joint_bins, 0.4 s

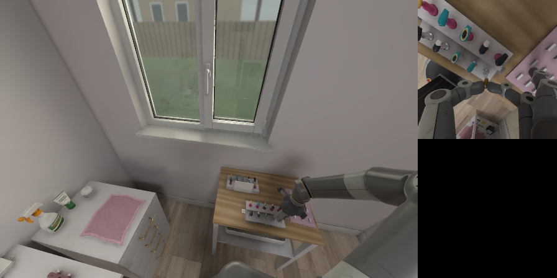R joints 42 37 36 125 -54 35 67, 484 -84 82, 1 -1 -100, 66 -75 1, 4, tips 0 -17 158, 30 95 176, 0 9 161, -30 96 176. Torso joints 768. Base. Camera 21 187 890, 74 28 -62, 35 -94 0

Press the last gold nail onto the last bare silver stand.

120 141 118 125 114 118 139 0 128 132 125 128 128 128 128 122 123 128 127 128 128 128 128 128
